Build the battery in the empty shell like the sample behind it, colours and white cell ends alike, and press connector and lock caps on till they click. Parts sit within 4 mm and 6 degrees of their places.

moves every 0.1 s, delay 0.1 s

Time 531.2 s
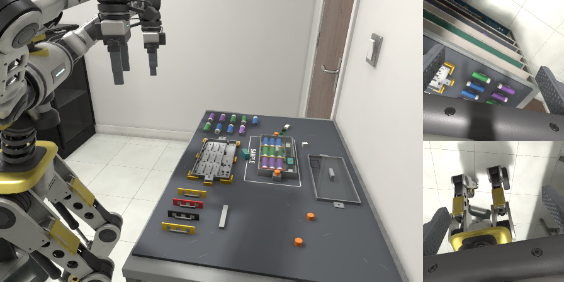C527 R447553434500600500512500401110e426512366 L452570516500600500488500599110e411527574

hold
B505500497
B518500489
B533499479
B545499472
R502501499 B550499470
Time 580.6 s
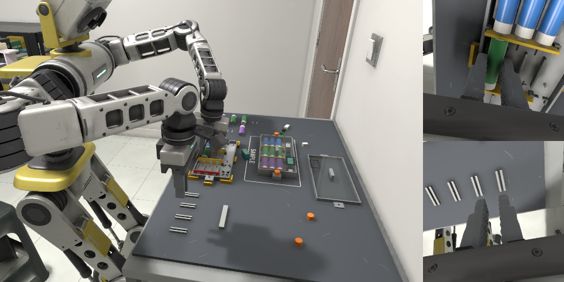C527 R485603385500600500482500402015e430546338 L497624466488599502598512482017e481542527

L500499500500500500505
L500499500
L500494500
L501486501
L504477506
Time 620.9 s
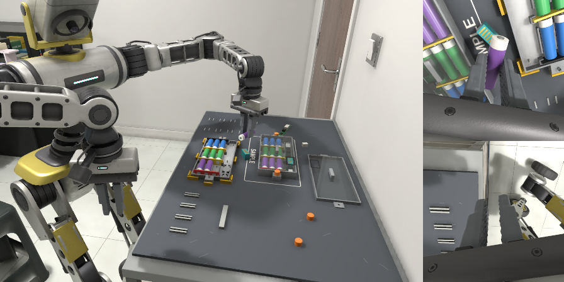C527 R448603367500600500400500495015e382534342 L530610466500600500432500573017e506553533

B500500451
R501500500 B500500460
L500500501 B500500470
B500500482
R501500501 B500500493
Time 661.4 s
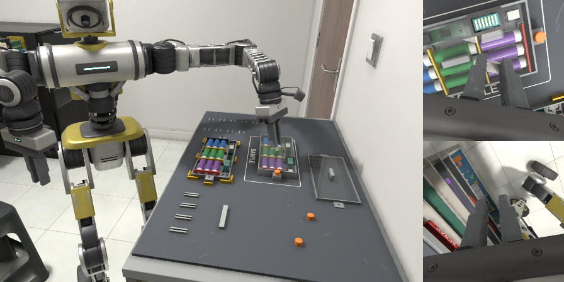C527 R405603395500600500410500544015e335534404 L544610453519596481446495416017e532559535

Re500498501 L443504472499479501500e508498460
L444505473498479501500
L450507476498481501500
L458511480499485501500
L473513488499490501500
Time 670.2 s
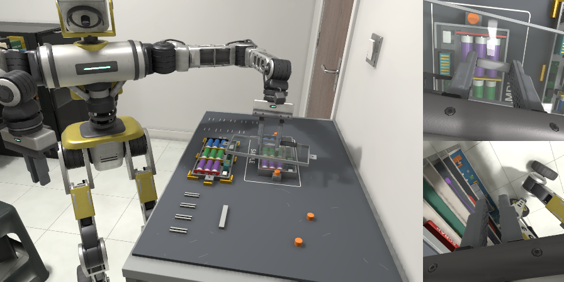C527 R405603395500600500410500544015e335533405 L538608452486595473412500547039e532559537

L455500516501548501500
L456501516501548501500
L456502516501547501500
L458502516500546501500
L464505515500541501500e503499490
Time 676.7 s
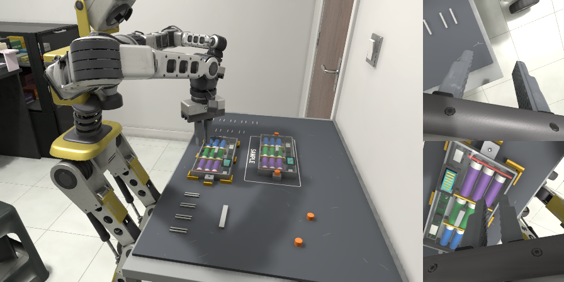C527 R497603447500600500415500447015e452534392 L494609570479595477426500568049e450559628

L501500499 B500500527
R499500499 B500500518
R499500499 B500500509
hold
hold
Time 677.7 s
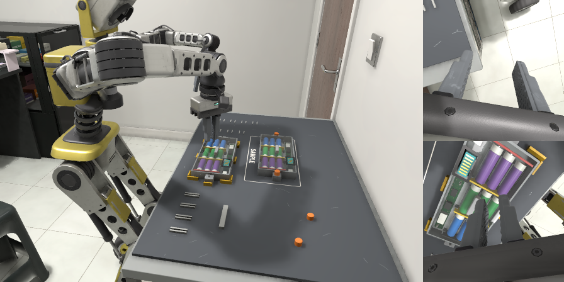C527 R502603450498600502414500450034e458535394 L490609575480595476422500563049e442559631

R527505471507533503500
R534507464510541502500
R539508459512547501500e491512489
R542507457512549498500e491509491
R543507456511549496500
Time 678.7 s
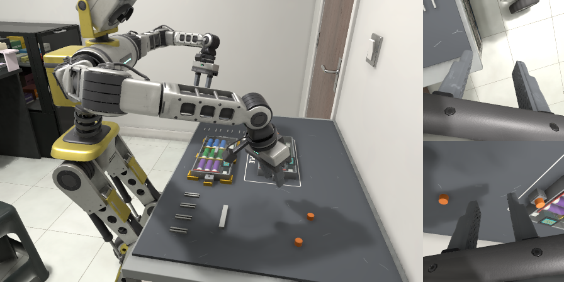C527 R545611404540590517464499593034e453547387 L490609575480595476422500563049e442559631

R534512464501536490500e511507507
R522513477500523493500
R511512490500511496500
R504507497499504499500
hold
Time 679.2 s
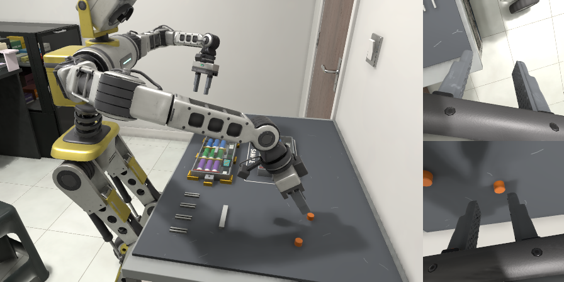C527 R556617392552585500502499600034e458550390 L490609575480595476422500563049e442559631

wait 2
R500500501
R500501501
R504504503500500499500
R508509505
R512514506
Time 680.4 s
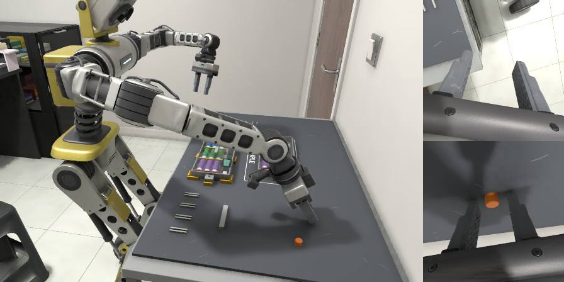C527 R563626395553585499502500600034e465556396 L490609575480595476422500563049e442559631

hold
R500500500
R500500500500500500466
hold
hold
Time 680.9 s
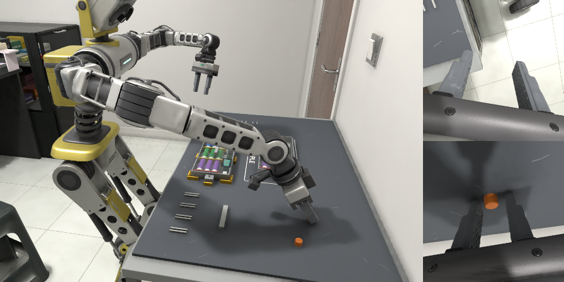C527 R563626395553585499502500600014e465556396 L490609575480595476422500563049e442559631

hold
R500499500
R500494500
R500486501
R498477505500498500500
R494471513500495500500
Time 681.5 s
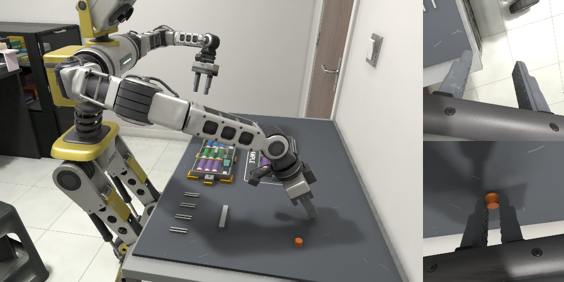C527 R562620396553585500500500600014e464553395 L490609575480595476422500563049e442559631

R487476529500489500500
R480485543500483500500
R476490553500479500500
R474491558501477501500
R472493559501477501500e494492497
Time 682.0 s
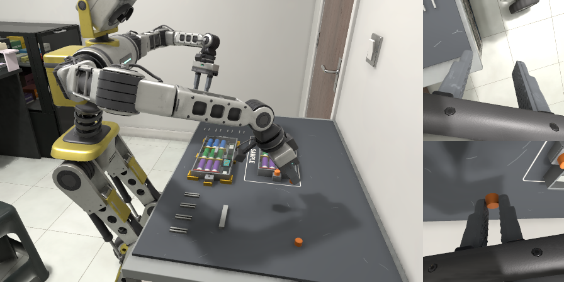C527 R551611420551585516469500595014e457547390 L490609575480595476422500563049e442559631

R472493559500477500500
R472494560500477500500
R472496559501477500500
R471497559501477501500
R470498559500477501500
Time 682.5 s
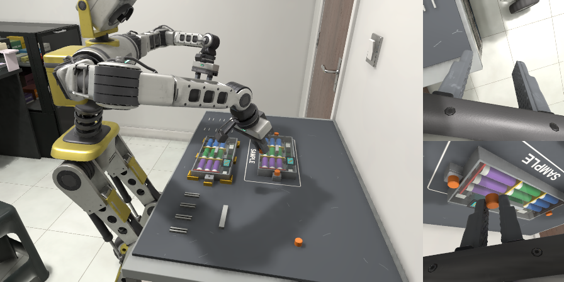C527 R536608452539585537432500573014e458545391 L490609575480595476422500563049e442559631

R471500559500477500500e515498513
R471501558501477500500e517497516
R471501558501477500500
R471502557500477500500
R473506550500479500500
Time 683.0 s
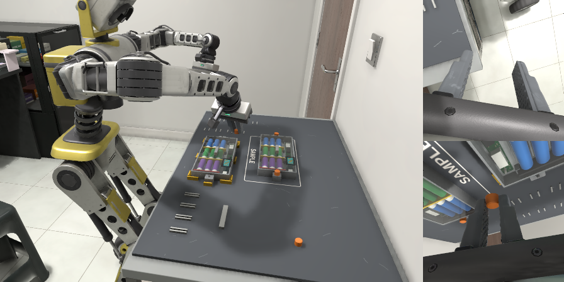C527 R519609485519585549407500536014e468544401 L490609575480595476422500563049e442559631

R478509541501483500500
R486511526501490500500
R494511512500495500500
R498507503
hold
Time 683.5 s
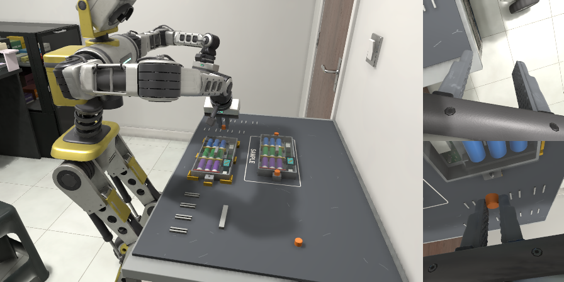C527 R513614497510585552402500519014e474548408 L490609575480595476422500563049e442559631

R500501500
hold
R500500500
hold
R499503500
R498508499500499500500
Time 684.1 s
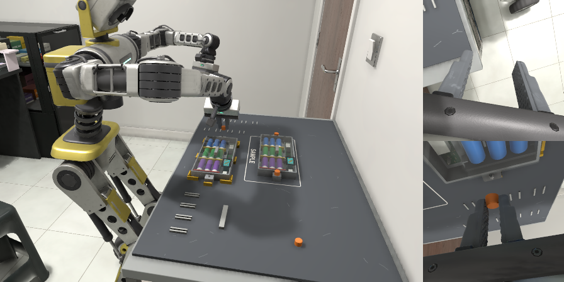C527 R513614497510585552402500519014e474548408 L490609575480595476422500563049e442559631

R498513498
R499514498e501503501
R499512499
R499509500
R500506500
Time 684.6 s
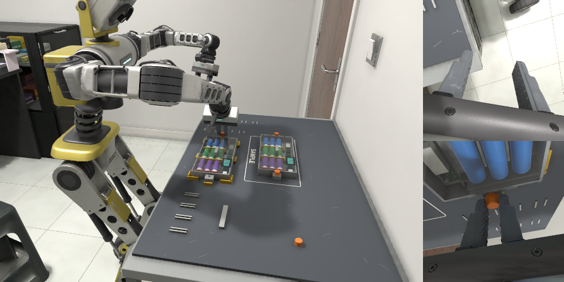C527 R512621497510585552402500518014e474550408 L490609575480595476422500563049e442559631

R500503500500500501500
hold
hold
R500505500
R500508500
R500512500
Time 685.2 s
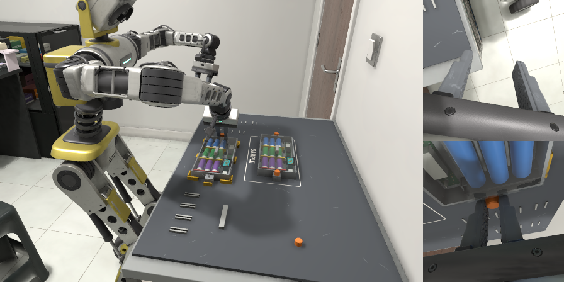C527 R512621497509584553402500518014e475551408 L490609575480595476422500563049e442559631

R500515500
hold
R500515500
R500515500498500501500
hold
hold
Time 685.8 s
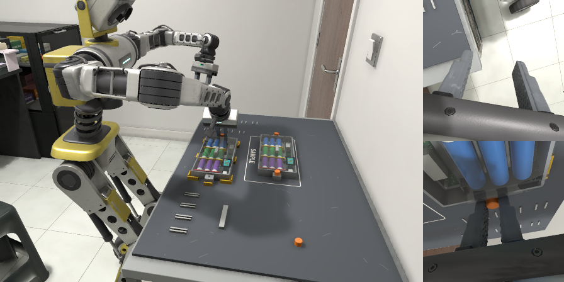C527 R512622497510584554402500518014e474551408 L489609575481595476422500563049e442559631

R500511500
R500507500
R500503500
R500500500
hold
R500499500499500500510
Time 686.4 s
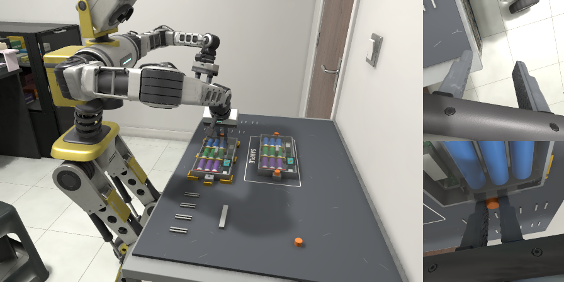C527 R512622497509585553402500518014e475551408 L490609575480595476422500563049e442559631

R500499500500500500509
R500499500
R500494498
R500487495
R500478488500502500500
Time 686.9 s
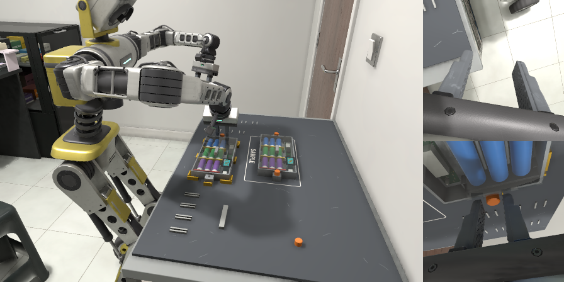C527 R512619496509585553402500518023e474550407 L490609575480595476422500563049e442559631

R502473479500504500500
R508479466500509500500
R514488454499515500511e475492474
R517494445500519501500e471495472
R518496441500520500500e470498474
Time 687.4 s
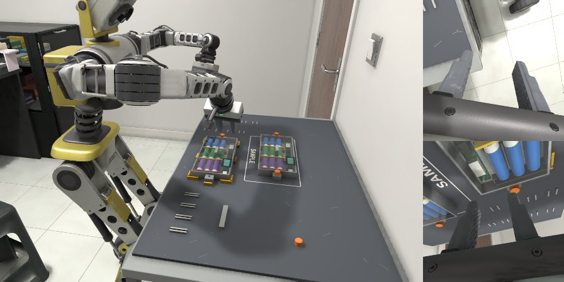C527 R517609475520585549408499539034e461545394 L490609575480595476422500563049e442559631

R518497440499520500500
R518497440499520500500
R518499440500521500500
R518499439500521500500
R518500439499520500500
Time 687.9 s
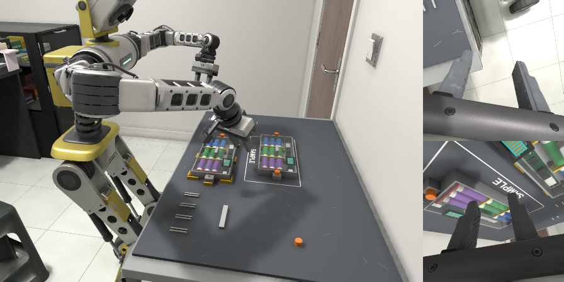C527 R527608442538585538430499571034e446547383 L490609575480595476422500563049e442559631

R518501439499520500500e486501493
R517503439500521500500
R517504439500521500500
R517505439499520500500
R517505439499520500500
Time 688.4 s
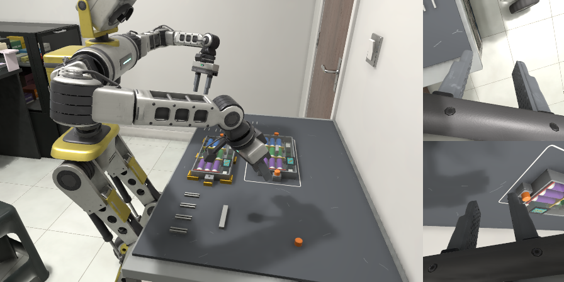C527 R536609408549585520462500593034e440549380 L490609575480595476422500563049e442559631

R517506439500521500500e505501502
R516507440500521500500e509499504
R514509448499518500500
R511513458499514500500
R508514473499509500500
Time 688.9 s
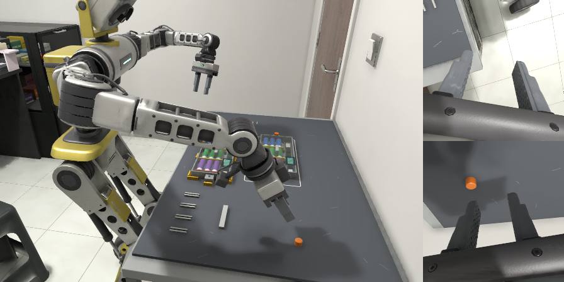C527 R544614378552585502497499600034e445551382 L490609575480595476422500563049e442559631

R504512487499504500500
R501506497
R500502500
hold
hold
R502505500500501499500
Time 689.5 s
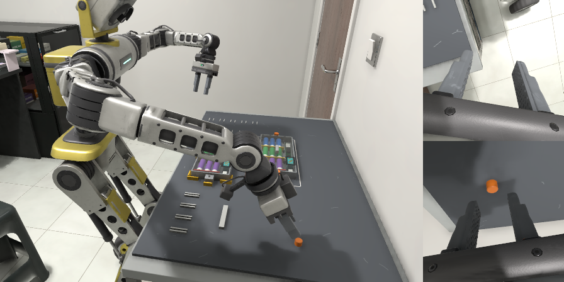C527 R545617374552585500500500600034e447552383 L490609575480595476422500563049e442559631

R505510500
R508515500
R510518500
R510516500
R507511500
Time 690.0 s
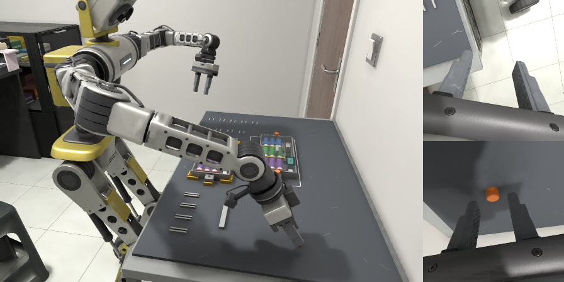C527 R549624374553585499501500600034e452556385 L490609575480595476422500563049e442559631

R503505500
hold
hold
R501499500
R501499500500500500466
R501499500
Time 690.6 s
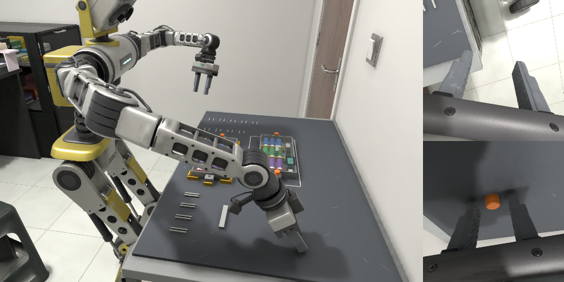C527 R550626374553585499501500600032e454557386 L490609575480595476422500563049e442559631

hold
hold
R500499500
R500494500
R499488500
R497479503501498500500
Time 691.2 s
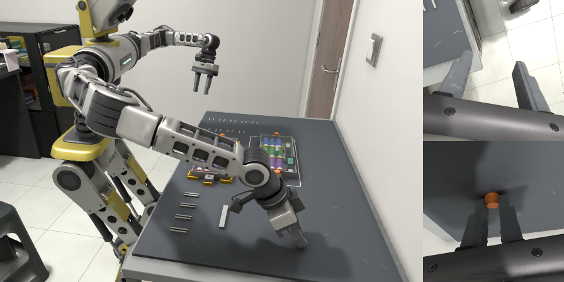C527 R551624374553585499501500600014e453556386 L490609575480595476422500563049e442559631

R494473509501494500500
R485476520500487500500
R476483531500479500500
R468488540500473500500
R463491547501469500500
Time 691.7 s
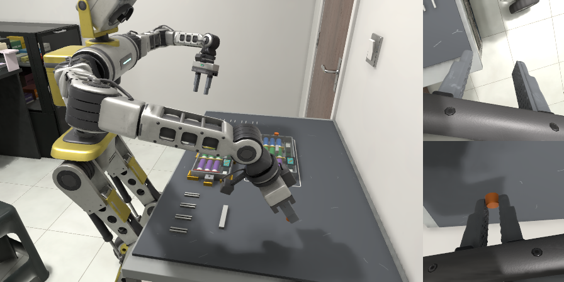C527 R542613385552585512477500597014e441552380 L490609575480595476422500563049e442559631

R461493549501467500500
R460494549501467500500e478501493
R459496549501467501500e483501495
R459498549500467501500e488500497
R458500548500467501500
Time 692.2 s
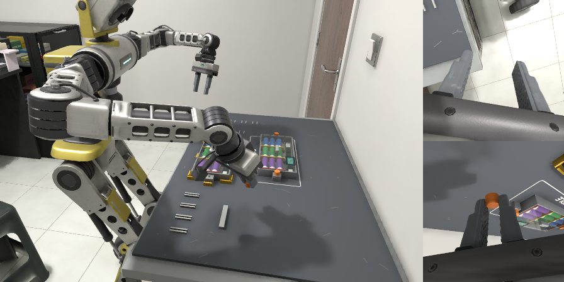C527 R520609411535585540425500566014e430553376 L490609575480595476422500563049e442559631

R459502546501468501500
R464506540501472500500
R471509532501477500500
R481511520501485501500
R491511510500493501500
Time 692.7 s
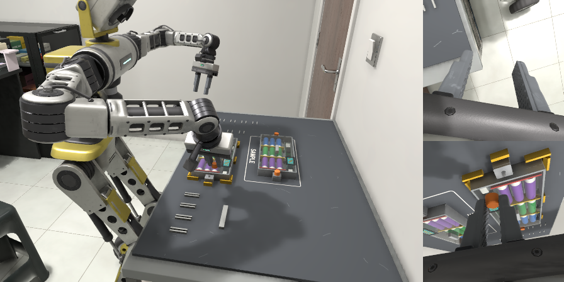C527 R502612432511584553402500521014e430555376 L490609575480595476422500563049e442559631

R497507504500498500500
hold
hold
R501506500
R501511501
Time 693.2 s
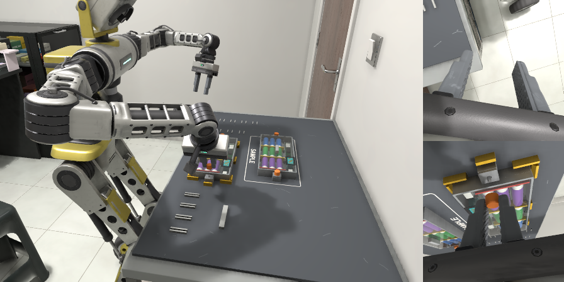C527 R500615434509584553402500518014e430555376 L490609575480595476422500563049e442559631

R500513501
R500512500
R500510500
R500508500
hold
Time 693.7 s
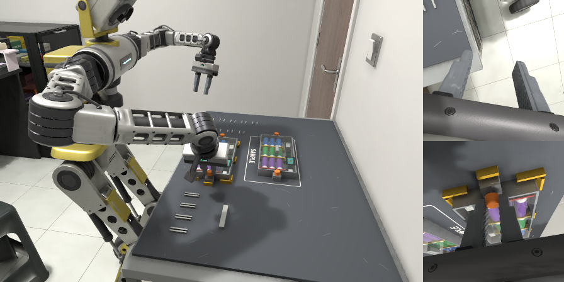C527 R500621434509584553402500518014e432556376 L490609575480595476422500563049e442559631

R500502500
R500501500
hold
R500502500
R500505500
R500508500
R500512500
R500515500499500501500
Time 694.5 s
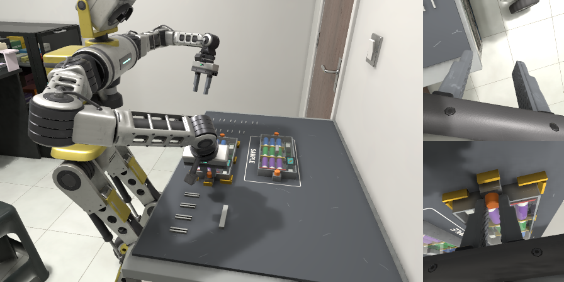C527 R500622434510584554402500518014e432557376 L490609575481595476422500563049e442559631

R500515500
hold
hold
R500511500
R501507500
R501504500
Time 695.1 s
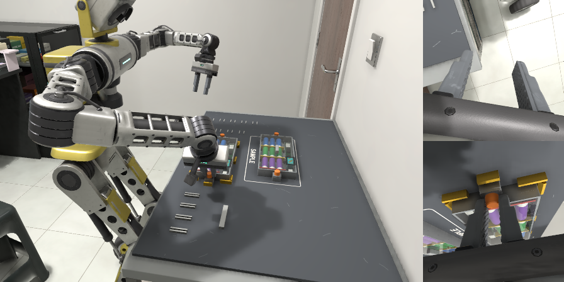C527 R500622434509584553402500518014e432557376 L490609575480595476422500563049e442559631

R501500500
hold
R501500500499500500510
R501500500500500500509
R500499500500500500500
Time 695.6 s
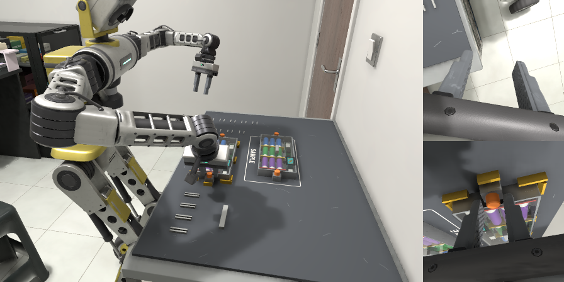C527 R501622434509584553402499518023e432557377 L490609575480595476422500563049e442559631

R499494498
R499486495
R497476490
R493467484
R485464475
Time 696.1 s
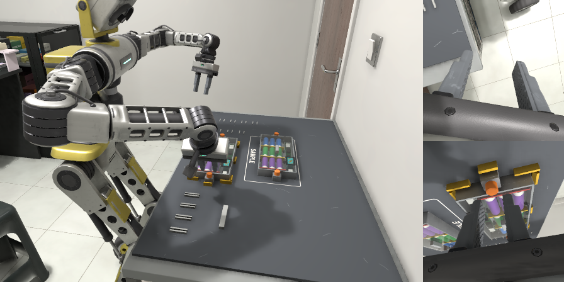C527 R499611430509585553402500518023e427556375 L490609575480595476422500563049e442559631

R478465467500500500537
R476469467
R478474471
R485482479
R491490488
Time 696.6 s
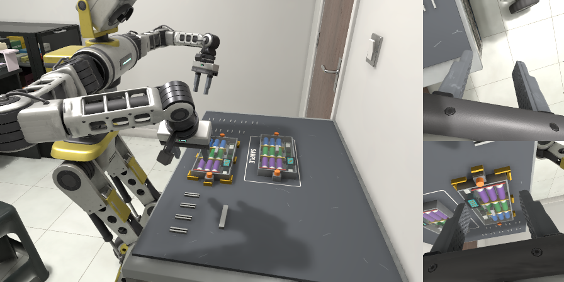C527 R488596414510584553402500518060e412558374 L490609575480595476422500563049e442559631

R496496495
hold
R500500500
hold
hold
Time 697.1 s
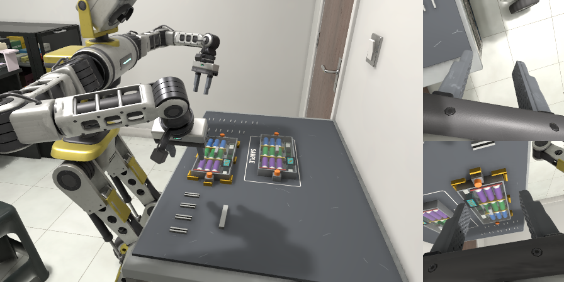C527 R487595413509585553402500518060e411558374 L490609575480595476422500563049e442559631

hold
hold
hold
hold
hold
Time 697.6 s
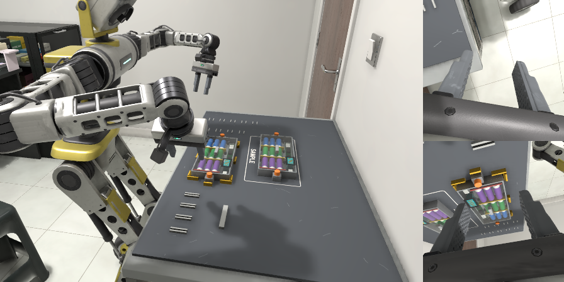C527 R487595413509585553402500518060e411558374 L490609575480595476422500563049e442559631

done
